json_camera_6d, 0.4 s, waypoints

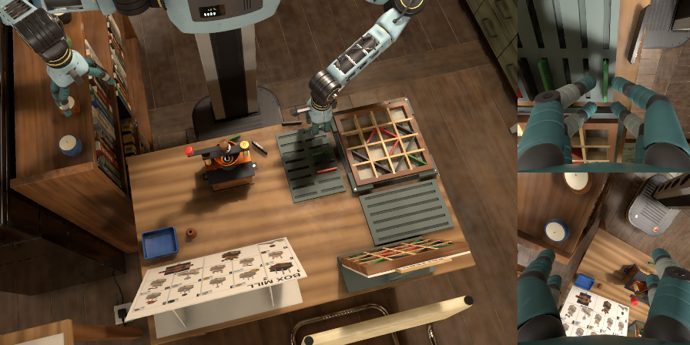R -430 -201 1029, 2 36 93, 73 -64 23, 112, tips 19 -66 131, 19 66 131, -19 66 131, -19 -66 131. L 183 -154 1325, 2 35 93, -23 -91 35, 17, tips 19 17 131, 19 -17 131, -19 -17 131, -19 17 132. Base. Camera 1232, -2 -36 -93
{"right": {"position": [-0.430, -0.201, 1.029], "rotation": [-0.678, -0.681, 0.277, 0.734, -0.639, 0.230], "gripper": 0.112, "thumb": [0.019, -0.066, 0.131], "index": [0.019, 0.066, 0.131], "middle": [-0.019, 0.066, 0.131], "ring": [-0.019, -0.066, 0.131]}, "left": {"position": [0.183, -0.154, 1.325], "rotation": [-0.972, 0.227, -0.064, -0.235, -0.907, 0.350], "gripper": 0.017, "thumb": [0.019, 0.017, 0.131], "index": [0.019, -0.017, 0.131], "middle": [-0.019, -0.017, 0.131], "ring": [-0.019, 0.017, 0.132]}, "base": [0.000, 0.000, 0.000]}

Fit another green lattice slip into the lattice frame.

{"right": {"position": [-0.430, -0.201, 1.029], "rotation": [-0.679, -0.680, 0.277, 0.734, -0.639, 0.230], "gripper": 0.112, "thumb": [0.019, -0.066, 0.131], "index": [0.019, 0.066, 0.131], "middle": [-0.019, 0.066, 0.131], "ring": [-0.019, -0.066, 0.131]}, "left": {"position": [0.183, -0.153, 1.327], "rotation": [-0.972, 0.225, -0.068, -0.235, -0.905, 0.354], "gripper": 0.017, "thumb": [0.019, 0.017, 0.131], "index": [0.019, -0.017, 0.131], "middle": [-0.019, -0.017, 0.131], "ring": [-0.019, 0.017, 0.132]}, "base": [0.000, 0.000, 0.000]}
